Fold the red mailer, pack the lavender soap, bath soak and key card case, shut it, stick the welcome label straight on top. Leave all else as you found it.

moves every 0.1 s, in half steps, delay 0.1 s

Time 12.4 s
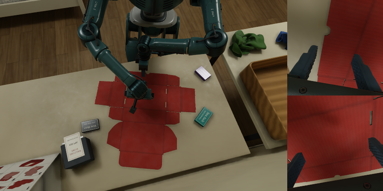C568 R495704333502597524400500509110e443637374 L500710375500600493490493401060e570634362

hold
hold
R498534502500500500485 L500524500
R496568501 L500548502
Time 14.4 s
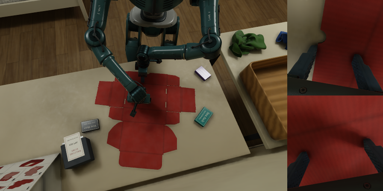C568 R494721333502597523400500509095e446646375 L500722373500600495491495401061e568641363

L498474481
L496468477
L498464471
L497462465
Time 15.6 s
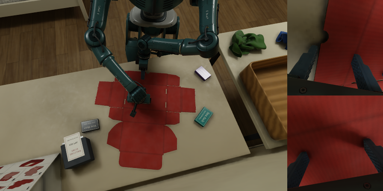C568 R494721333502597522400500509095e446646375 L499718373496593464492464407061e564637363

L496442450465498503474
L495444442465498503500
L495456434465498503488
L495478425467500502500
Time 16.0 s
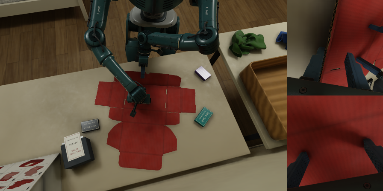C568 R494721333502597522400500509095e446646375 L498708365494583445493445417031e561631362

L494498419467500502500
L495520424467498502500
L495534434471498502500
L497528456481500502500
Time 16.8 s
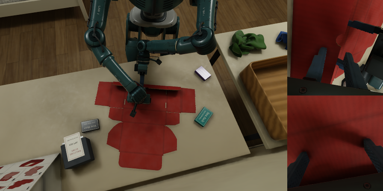C568 R494721333502597522400500509095e446646375 L497706351493571430494429429030e560630362

L515464568538500495470
L549468561538500495500e558464497
L591466545535500497500e602458500
L618478530529500496500e631466508
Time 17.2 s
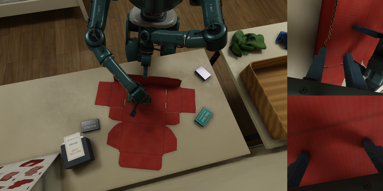C568 R494721333502597522400500509095e446646375 L507699363495586450493449414030e573623362

L632494524527500495500e649476522
L635504521527500497500e651480541
L633510519525500499500e656484558
L620526514515504509500e654498578
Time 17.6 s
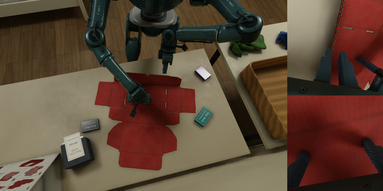C568 R494721333502597522400500509095e446646375 L531698367496593464492464407008e596619366

L606542509504510523500e658522609
L574564497499510526500e630554606
Re504512503 L541590478500508522500e578584579
L518580473502504513500e531572541
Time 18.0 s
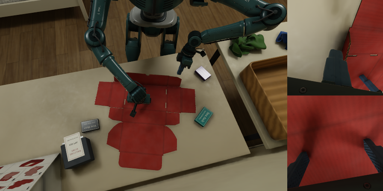C568 R494721333502597522400500509095e446646375 L551711367478592468492465407000e630629390

L507540483
hold
L498500498
L498502498500500500514
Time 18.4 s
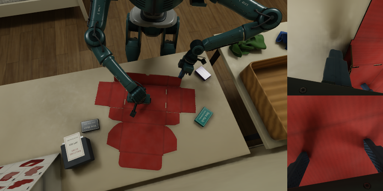C568 R494721333502597522400500509095e446645375 L552716366476592468492466406000e631633392

R498526510 L493496482500502502500
R498528508 L488486459497502505532
R499528506 L478482449500502510500
L470486455508504512534
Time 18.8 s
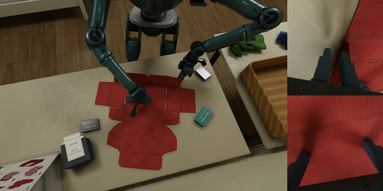C568 R494721333502597523400500509095e447646375 L550714359472591468492464407025e630632390

L462488466512506513500
L456492477513506515530
L449496488515506517500e473492472
L448500494515504517510
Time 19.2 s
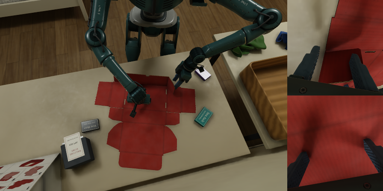C568 R494721333502597523400500509095e447646375 L542712355463590477491471405057e627630387

L449502498515504517500
L449502502515504515484
L451502502514502513500
L452502507512502511474
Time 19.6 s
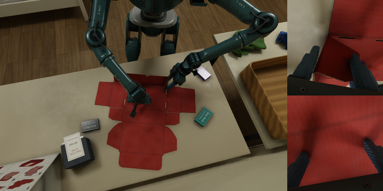C568 R494721333502597523400500509095e447646375 L530712355451587488492482402046e620630380

R501528506502500500500 L461506513511502506500
L471504514505500503474
L479504514e486498489
L486504509500500500490e489498492
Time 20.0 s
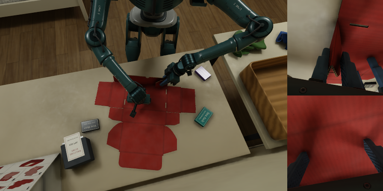C568 R494721333502597523400500509095e447646375 L524713358449586492492486401012e616632377

L493502505500500500494
L497502504500500500495
L497504504502502500495
L497504504502502500516
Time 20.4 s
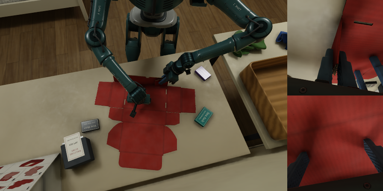C568 R494721333502597523400500509095e447646375 L523713359449586491492485401009e616632377

L498500502502502498500
L501492494503502496521
L504468491501500494500
L506438491500498490508
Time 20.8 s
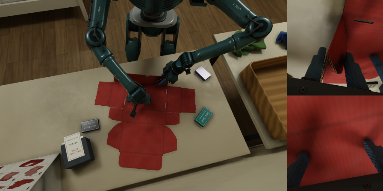C568 R494721333502597523400500509095e447646375 L523711359450586492491486401035e616631376

L510428490495508475500
L515440485491524455520
L519454477487534444500e429424465
L522462472487538444500e424428471
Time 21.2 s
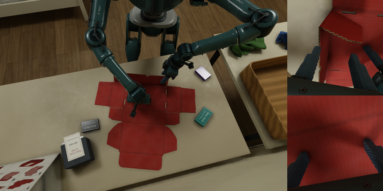C568 R494721333502597523400500509095e447646375 L526696356475596490474484405058e608616372

L531474457490546457500
L541486437495560475500
L549496420501568486500
L552502415502570490500
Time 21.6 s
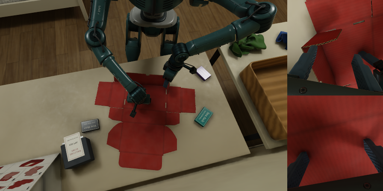C568 R494721333502597523400500509095e446646375 L534692344493599491435489425060e604611371

L546512413502570492500
L540524414502570492500
L526542413503570496500
L512562411502572500500
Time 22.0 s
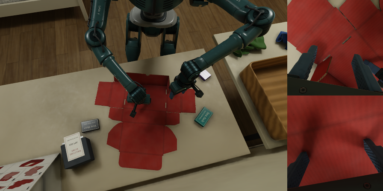C568 R494721333502597523400500509095e447646375 L543696327495600496406493465060e603618369

L503578415502568500500
L499588422502560500500
L499588443502542502500
L498582467500520502500
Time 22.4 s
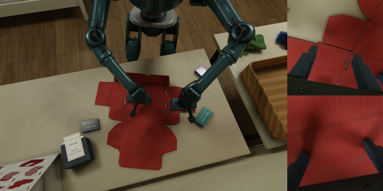C568 R494721333502597523400500509095e447646375 L543713311493600501400493506060e591632365

L499564485498506500500
L497544495e484520499
L498524498e490506498
L498512498
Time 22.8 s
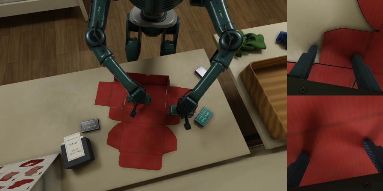C568 R494721333502597523400500509095e447646375 L543722310493600500401493509060e588637364

hold
hold
L495506497
R499530506 L488502498
L484502499
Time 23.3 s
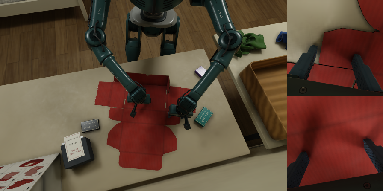C568 R494721333502597523400500509095e447646375 L543722310494600500401494509061e586637364

L486502499
L490496500
L490490500
L488478500
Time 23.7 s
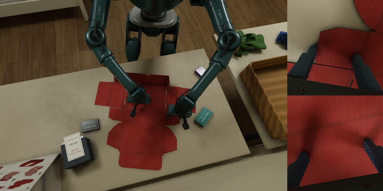C568 R494721333502597523400500509095e447646375 L542721310494600500401494509061e586636364

L484468501
L473456501
L471456500501500504500
L494480499502502513500
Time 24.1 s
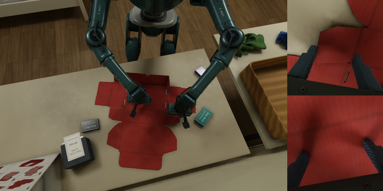C568 R494721333502597523400500509095e447646375 L540714310494600500401494508062e587632364

L524512495504502523500
L534538495504500529500
L519544496504498531500
L488522498504500531500
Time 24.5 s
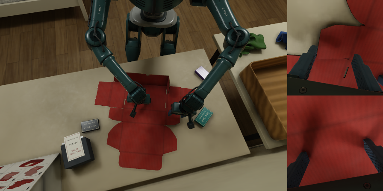C568 R494721333502597523400500509095e447646375 L543715310481598501402481509060e593635366

L465492499502500529495
L461460500502500523500
L456442503502500519479
L446446505503500517500
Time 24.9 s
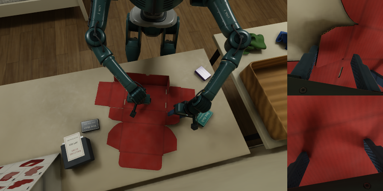C568 R494721333502597523400500509095e447646375 L539714310462592502408462508056e598640368

L440460504503500515478
L434486503502500513500e474500489
L432512503502500511500e464510489
L436536503502500513500
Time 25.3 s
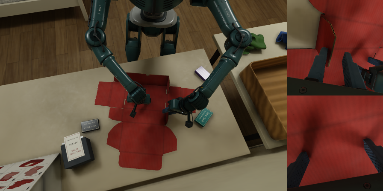C568 R494721333502597523400500509095e447646375 L525705311452587504413452508025e593638366

L442550505504500513500
L459554502502500513500
L474550499500500510500
L488536500501500506500
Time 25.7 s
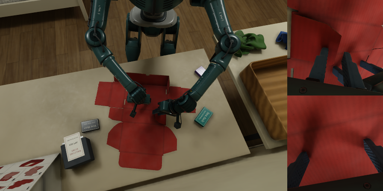C568 R494721333502597523400500509095e447646375 L514715312444583505418444508025e587647366

L498516498500500500500
L511474496500500490500
L527434495498500477516
L555410499496500467500
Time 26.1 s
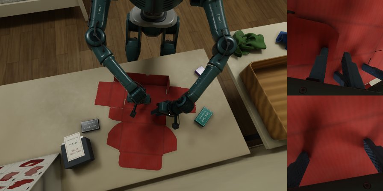C568 R494721333502597523400500509095e447646375 L515713312447585504416447508025e588642365

L580414506498500461535
L600444518497500463500
Re504512503 L612476533498500469500e571442524
L617500546499500475500e579456534
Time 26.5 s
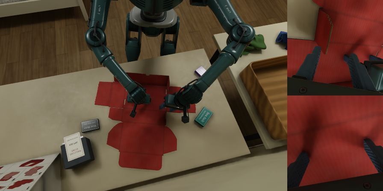C568 R494721333502597523400500509095e447646375 L529698315468595502406468509053e596629366

L618512550500500478500
L616524552500500478500
L610536551500500480500
L591564547501500484500
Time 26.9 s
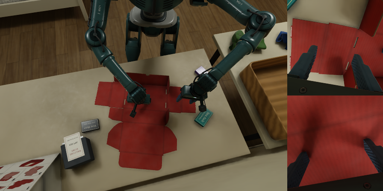C568 R494721333502597523400500509095e447645375 L554699326484599500402484509060e613622375

L566586536500500488500
L538590522
L515574507
L504554501
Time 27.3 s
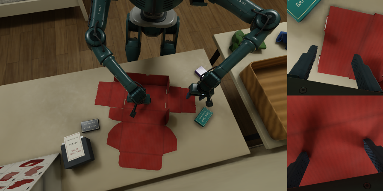C568 R494721333502597523400500509095e447645375 L569715334493600500401493508060e620627380

L500536498
L500518498
L500508498
hold
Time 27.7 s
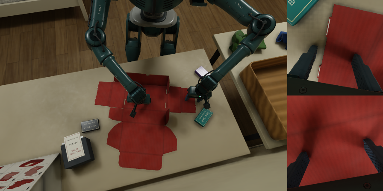C568 R494721333502597523400500509095e447645375 L569722334493600500401493509060e619631379

hold
L490506500e493494495
R501530506 L480504500
L475504501
L482502498
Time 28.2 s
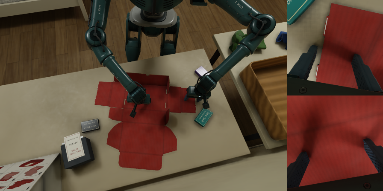C568 R494721333502597523400500509095e447645375 L567722335494600500401494509061e617630378

L488496498
L488486498
L484468499
L478452500
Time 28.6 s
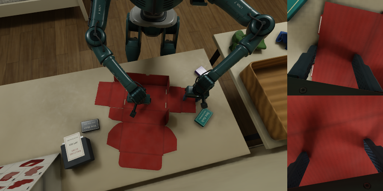C568 R494721333502597523400500509095e447645375 L566720335494600500401494508062e617628378

L467446500
L459448502
L449452502
L451464502501502506500
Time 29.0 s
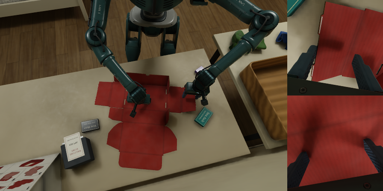C568 R494721333502597523400500509095e447645375 L561709335494600500400495508062e616623377

L498494498503502515500
L551526492503500525500
L565560491504500531500
L544574493502500529500
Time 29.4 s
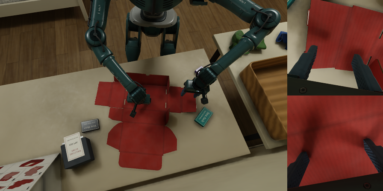C568 R494721333502597523400500509095e447645375 L564709335483599501402483509060e623628383

L496552497502500521500e507526507
L459510500502500513500
L453460501501500506500
L457426502501500504489
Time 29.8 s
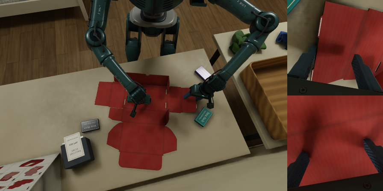C568 R494721333502597523400500509095e447645375 L563716335470595502405470508061e624630383

L455410501
L447408502500500500480
L430416504501500504500
L419430506503500507488e468468475
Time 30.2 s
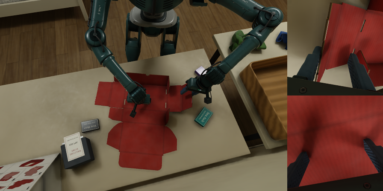C568 R494721333502597523400500509095e447645375 L552697336469595502405469509040e622623381

L411452507502500509500
L409470506502500511500
L409490506502500513500
L415494505502500513515
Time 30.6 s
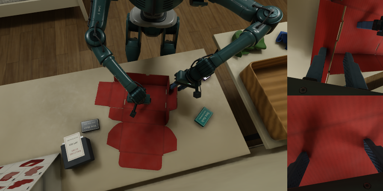C568 R494721333502597523400500509095e447646375 L534687338462593503408462508030e613620375

L451466502500500500500
R498522508502500500460 L484436497498500487500e475454491
R489490514496508501460 L491446494498500487500e477456493
R477450524491518504460 L479484492498500491535
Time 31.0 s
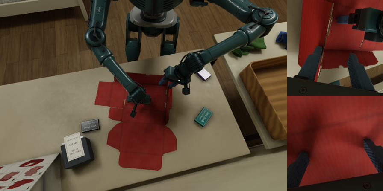C568 R494721333502597523400500509088e444644375 L525678338465594502407465508045e608614372

R466412528487530505460 L469532483489498475500
R462404537485538505460 L467568473476496458500
R455426550487552505460 L465596471475498454500
R449454563487562504460 L470610476479498463500
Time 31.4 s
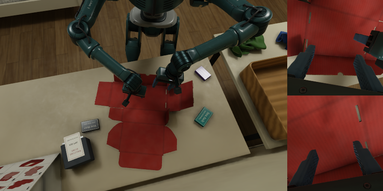C568 R486705340502599511405498532052e424633379 L518687334485599492401486509076e589612365

R447468569489566504460 L478620485486498479500
R447468571489568504462 L482624496e445558487
R447470571489568504500 L489610502
R449474571487566502500 L492586500
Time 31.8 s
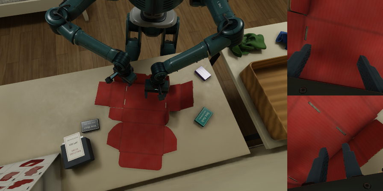C568 R475698354502600501431501573016e407628390 L514711332499599485400500509080e576624362

R455490571483564494500 L496562501
R464510568478560485500 L500546500
R472526568473558480500 L500526500
R477534563472556478500
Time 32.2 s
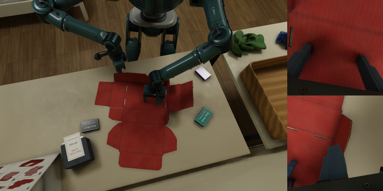C568 R466697369505599484471517594000e392630406 L513722332498599484400500509080e574629362

R480548549472548476500
R481560533476538477500
R485572503482520480500
R488576479487504485500e497524524
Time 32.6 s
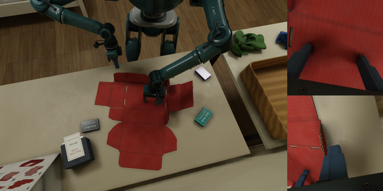C568 R462708378513592463506537593000e385639422 L513722332499599484400500509080e574629362

R492552478e499510506
R496520489
hold
R500500498
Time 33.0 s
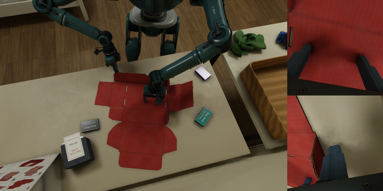C568 R460717375517589459508541591000e385640422 L513722332499599484400500509080e573629362

R500500492500500500514
R495490462505498497500 L502520502
R491480431510496492532 L502524502
R502478431511494488500
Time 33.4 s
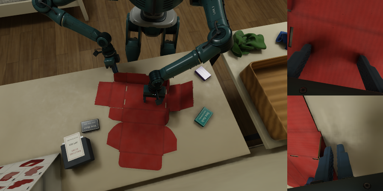C568 R460714368520590462508537592017e385638420 L513722332499599484400500509080e573629362

R518486449511494486533
R534490464511494484500
R542494472512496482529
R547496481510496482500
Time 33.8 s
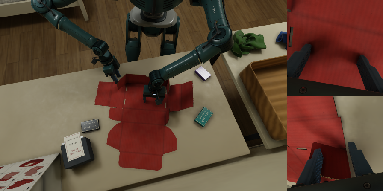C568 R466712360532590471508528596053e388636414 L513722332499599484400500509080e573629362

R549498487510496482509
R551502492512496482500e521504467
R549504491511496484484
R546502493511498486500
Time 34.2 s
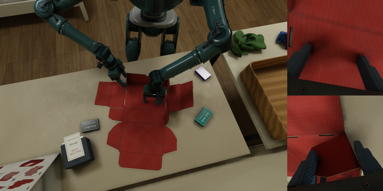C568 R476712358544587479508520598054e392637407 L513722332499599484400500509080e573629362

R545504499510498490474
R537504507507498493500
R529504510503500496474
R521502508
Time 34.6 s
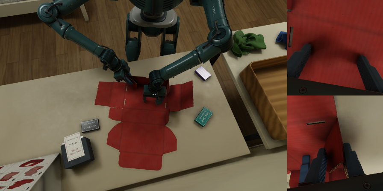C568 R484712360549586484508514599020e395639404 L513722332499599484400500509080e573629362

R513502505500500500480
R505502503
R504502501
hold
